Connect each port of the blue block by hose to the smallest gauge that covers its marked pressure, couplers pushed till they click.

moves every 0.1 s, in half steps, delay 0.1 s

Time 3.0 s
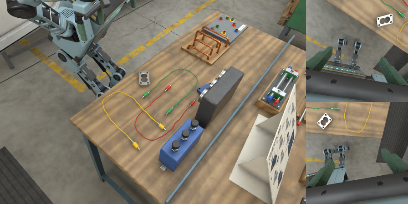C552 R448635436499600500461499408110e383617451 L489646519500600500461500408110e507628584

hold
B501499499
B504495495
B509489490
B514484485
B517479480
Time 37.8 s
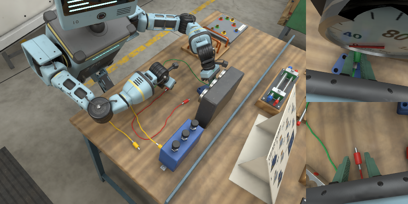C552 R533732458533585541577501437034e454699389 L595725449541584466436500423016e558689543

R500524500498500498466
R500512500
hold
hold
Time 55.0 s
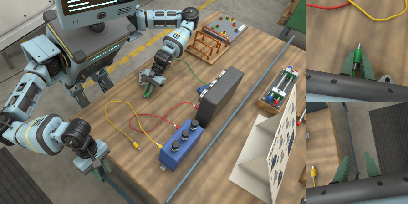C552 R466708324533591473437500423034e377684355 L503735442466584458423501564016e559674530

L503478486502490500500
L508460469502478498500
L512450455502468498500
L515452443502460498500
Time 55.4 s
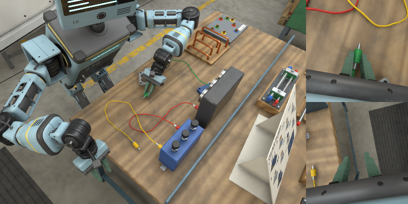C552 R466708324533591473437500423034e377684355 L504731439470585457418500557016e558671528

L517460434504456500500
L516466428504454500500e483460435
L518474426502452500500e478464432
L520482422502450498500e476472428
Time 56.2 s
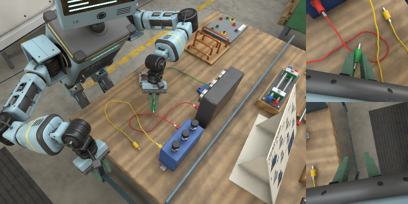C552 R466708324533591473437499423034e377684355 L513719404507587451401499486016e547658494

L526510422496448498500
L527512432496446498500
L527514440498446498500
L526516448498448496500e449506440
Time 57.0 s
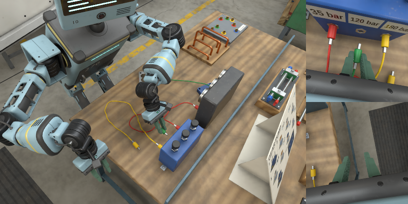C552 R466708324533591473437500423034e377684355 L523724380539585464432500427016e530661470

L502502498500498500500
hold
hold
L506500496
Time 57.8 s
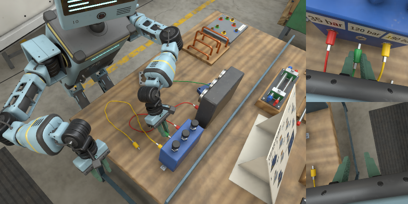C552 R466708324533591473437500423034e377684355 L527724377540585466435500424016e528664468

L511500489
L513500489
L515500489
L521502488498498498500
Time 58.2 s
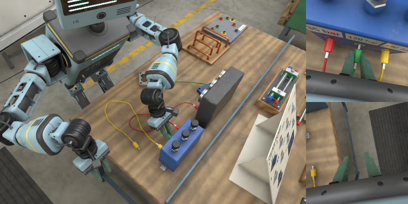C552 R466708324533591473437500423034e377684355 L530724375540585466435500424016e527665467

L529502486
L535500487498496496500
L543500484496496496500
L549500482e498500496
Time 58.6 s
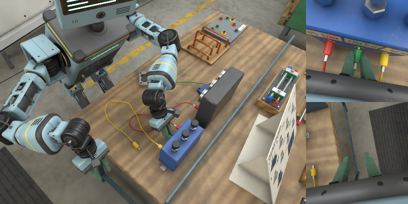C552 R465708324533590473437500423034e377684356 L531724374539586467436500423016e527666466

L549500484495494492500
L547500486
hold
hold
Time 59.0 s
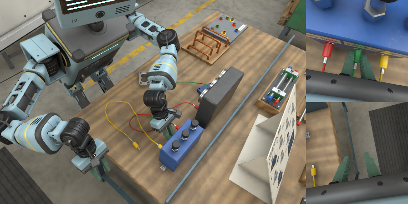C552 R465708324533590473437500423034e377684356 L531724373539586467436500423016e526666465

L543500486495496492500
L521500492496498494500
L500500500498500496500
L494500500498502496500
L494500502
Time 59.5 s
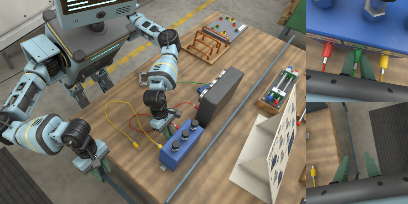C552 R466708324533591473437500423034e377684355 L531724373539586466436500423016e527666466

hold
hold
hold
L494500500e506518502
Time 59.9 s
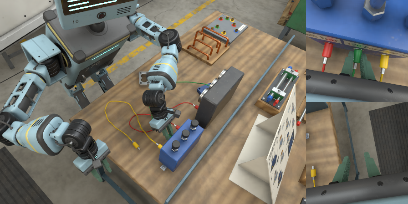C552 R466708324533591473437500423034e377684355 L532725373540585466435500424016e527665466

Re498502500 Le510536501
Le510542499
L492498501e508544499
Le506546500
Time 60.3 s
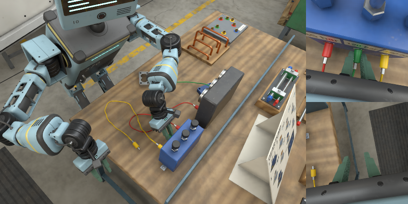C552 R466708324533591473437500423034e377684355 L532725373541585466436500424016e529671466

Le504548500
Le500546496
L492498501500502502518e498542498
L490496501e498524498
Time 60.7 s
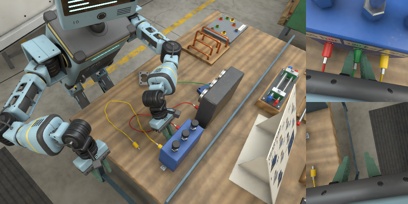C552 R466708324533591473437500423034e377684355 L531725373541585466435500424021e529683466

L488492501
L478480500500502500500
L460468497500504500500
L433462493500504498500
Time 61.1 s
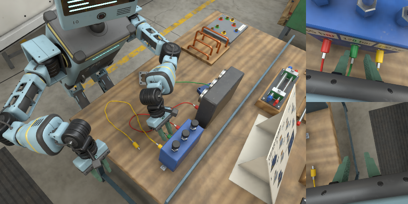C552 R466708324533591473437500423034e377684355 L527722373540585465434500424034e529684465

L411464487498506498500
L398478482500512498500
L402496480500514500500
L412512479500514502500e456500474
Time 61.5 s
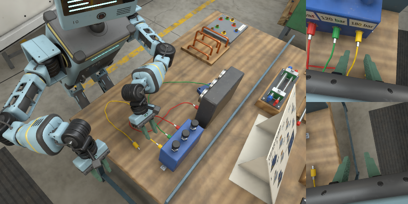C552 R466708324533591473437500423034e377684355 L508715370538584462429501429034e521680460

L428524484502514502500e464504481
L451524490502510502500e473512484
L473520494500506502500e485520491
L490510497e496514498
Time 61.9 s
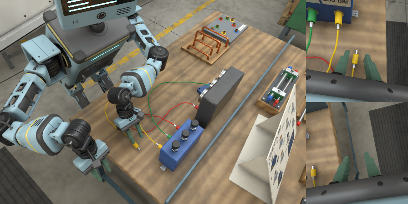C552 R466708324533591473437500423034e377684355 L494720366534585460424500436034e513683455

hold
hold
L500508502500498500500
L500518504
L498532506500498500500
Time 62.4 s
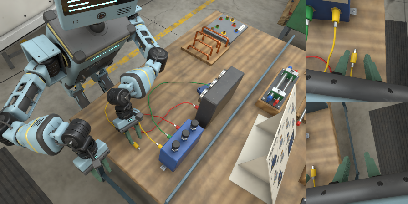C552 R466708324533591473437500423034e377684355 L493722367534585460424500435034e513684455

L498544506500496500500
L498548504
L498548504500498500500
L500536502
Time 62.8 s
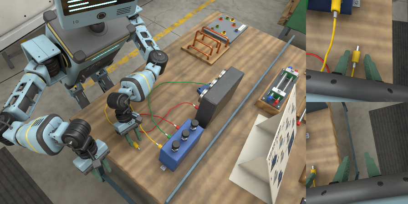C552 R466708324533591473437500423034e377684355 L493731368535585460425500434034e513690456

L500524500500500500466
L500510500
L498504500
L496504498500500500500
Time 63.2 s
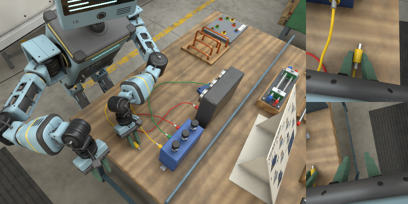C552 R466708324533591473437499423034e377684355 L493735368535585461425500433017e513692456

L498502498
L504492506
L511478517
L525456538e544476520
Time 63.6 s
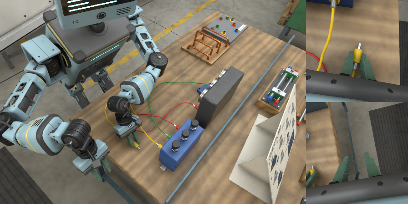C552 R466708324533591473437500423034e377684355 L494734369535585460425500433016e515691457

L541444557502498500500e561470533
L552442570e572474546
L561448577e577480558
L569454581502498500500e573484562
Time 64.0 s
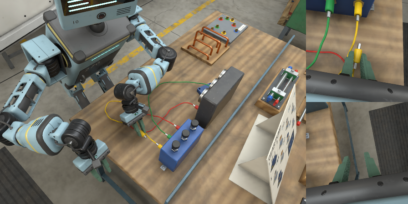C552 R466708324533591473437500423034e377684355 L501724380535585461426500433016e526687463

L573460582504498502500e570486569
L575468582504498502500e566488575
L579474582502496500500e563492581
L581482582502496500500e557496586
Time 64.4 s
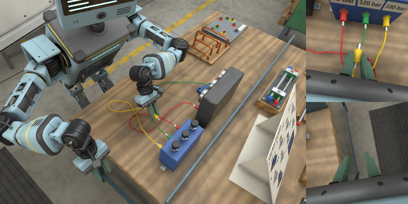C552 R466708324533591473437500423034e377684356 L518714400535586463427500432016e545684483

L583486582502496500500e552498590
L585492579502494500500e546500593
L587500577502492500500
L588504573500492500500
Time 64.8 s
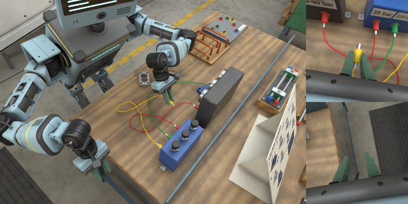C552 R466708324533591473437500423034e377684355 L534712416537586464429501430016e553684499

L592512569498492500500
L593524561498492500500e515512591
L595532552498492498500e509512582
L594536540498494498500e504516570
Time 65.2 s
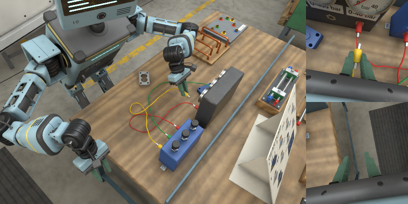C552 R466708324533591473437500423034e377684355 L554715431539586466433500426016e558686520

L587538529498496498500e500518554
L566528517e499512534
L541520507e499508516
L520508500e500502506
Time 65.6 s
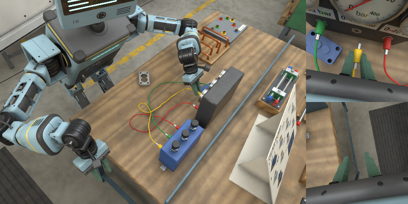C552 R466708324533591473437500423034e377684356 L572722438541585466436500423016e558690532

hold
hold
hold
L504504498
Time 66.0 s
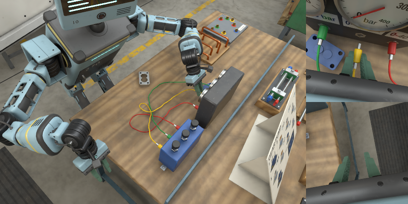C552 R466708324533591473437500423034e377684355 L574723438541585466436500423016e558690532

L509506493500500502500
L515506489
L517502487
L513502489
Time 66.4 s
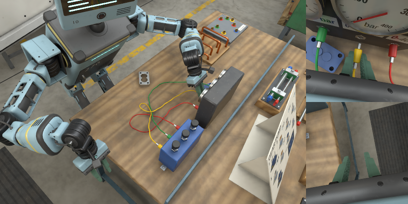C552 R466708324533591473437500423034e377684355 L577725437540585466436500423016e558690531

L511500491
L511500491
L511500489
L513500489500498498500
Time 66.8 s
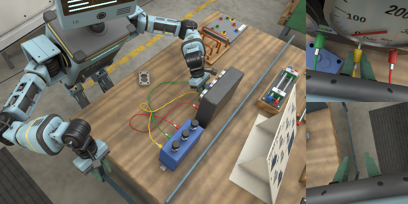C552 R466708324533591473437500423034e377684355 L579725435540585466436500423016e558691529

L519500486498498498500
L525498484
L527498484496498498500
L531498481
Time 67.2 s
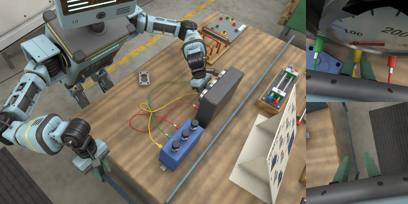C552 R466708324533590473437500422034e377684356 L581725434539586467436500423016e558691527

L534498479
L535498481493498493500
hold
hold
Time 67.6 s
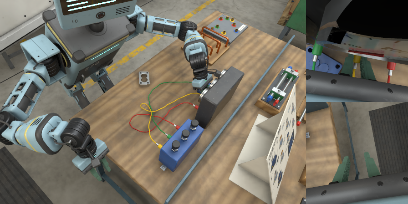C552 R465708324533590473437500423034e377684356 L582725433538586467436499423016e558691526

L525498486
L511500493496498494500
L498502500498500494500
L496502502
hold
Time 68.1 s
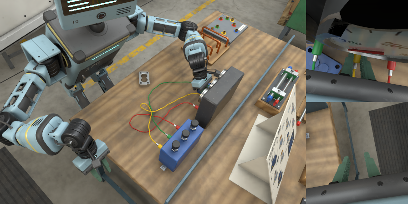C552 R466708324533591473437500423034e377684355 L582725433540585467436500423016e559691527

hold
hold
L494500502500500500518
L492496505
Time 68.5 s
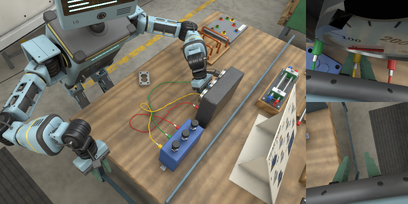C552 R466708324533591473437500423034e377684355 L582725433541585466436500423016e558691527

L489482509502500502500
L485470515e503476508
L474460522502502504500e503472514
L464452531504502506500
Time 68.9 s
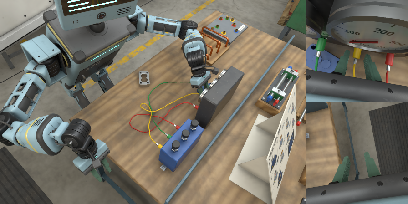C552 R466708324533591473437500423034e377684355 L579721435540586467436500423034e559689528

L459452535507500507500
L457456536507500509500
L459462535507500507500
L461466535506500505500
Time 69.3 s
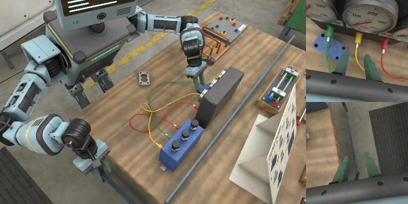C552 R466708324533591473437500423034e377685355 L570711442535589470436500423034e559684532

L468474527504500504500
L479484518502500504500
L491494509
hold
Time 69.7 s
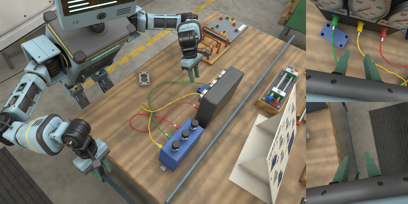C552 R466708324533591473437500423034e377685355 L563705448532591473436500423034e559681534

hold
hold
hold
hold
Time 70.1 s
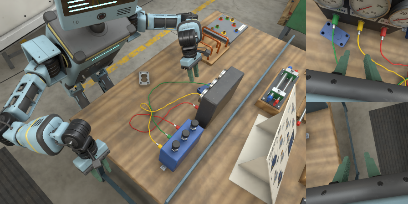C552 R466708324533591473437500423034e377685355 L563705448532591473436500423034e559681534

hold
hold
hold
hold
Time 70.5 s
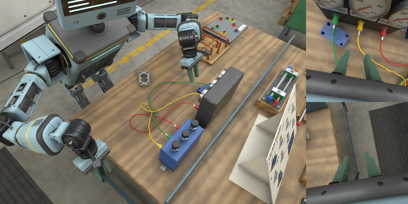C552 R466708324533591473437500423034e377685355 L563705448532591473436500423034e559681534

done
